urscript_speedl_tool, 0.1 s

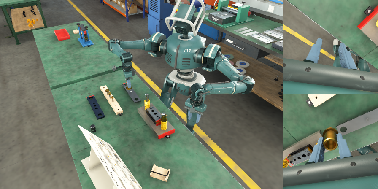R -123 868 1257, 0 100 0, -21 0 98, 29. L 269 916 952, 0 100 0, -79 0 61, 40. Base. Camera 1067, -2 61 80, 100 4 0

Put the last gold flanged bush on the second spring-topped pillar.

speedl(in_tool([-0.216, -0.177, -0.067, 0.00, 0.00, 0.00]), a=5) # right
rq_move(255) # right
speedl(in_tool([0.000, 0.000, 0.000, 0.00, 0.00, 0.00]), a=5) # left
rq_move(163) # left
set_base([0.000, 0.000, 0.00])
